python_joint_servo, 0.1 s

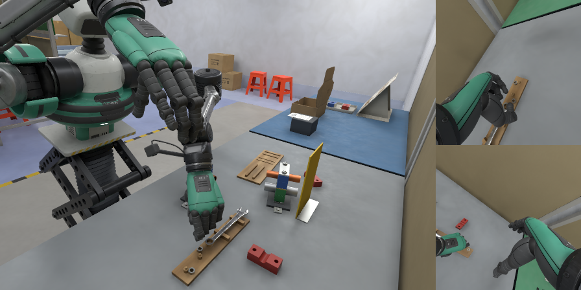R joints 113 43 -66 81 -110 92 -147, 631 -228 359, 0 0 -100, 100 0 0, 96, tips 15 -12 123, 21 106 124, 4 106 125, -13 107 122, -28 104 102. L joints 100 7 -98 69 74 -49 33, 609 -127 61, -3 -2 -100, -79 61 2, 13, tips 17 -27 106, 17 -66 108, 6 -44 74, -10 -40 66, -21 -39 59. Torso joints 172. Base. Camera 889 -473 483, -51 76 -42, 81 58 6
right.servo_j([1.978, 0.749, -1.146, 1.414, -1.917, 1.614, -2.559])
right.gripper.move(0.096)
right.move_thumb(0.015, -0.012, 0.123)
right.move_index(0.021, 0.106, 0.124)
right.move_middle(0.004, 0.106, 0.125)
right.move_ring(-0.013, 0.107, 0.122)
right.move_little(-0.028, 0.104, 0.102)
left.servo_j([1.754, 0.114, -1.717, 1.202, 1.287, -0.848, 0.583])
left.gripper.move(0.013)
left.move_thumb(0.017, -0.027, 0.106)
left.move_index(0.017, -0.066, 0.108)
left.move_middle(0.006, -0.044, 0.074)
left.move_ring(-0.010, -0.040, 0.066)
left.move_little(-0.021, -0.039, 0.059)
torso.move(0.172)
base.move(0.000, 0.000, 0.000)

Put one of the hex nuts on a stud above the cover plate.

left.servo_j([1.731, -0.029, -1.744, 1.037, 1.192, -0.863, 0.746])
left.move_thumb(0.017, -0.027, 0.107)
left.move_index(0.017, -0.067, 0.108)
left.move_middle(0.005, -0.044, 0.074)
left.move_ring(-0.010, -0.041, 0.066)
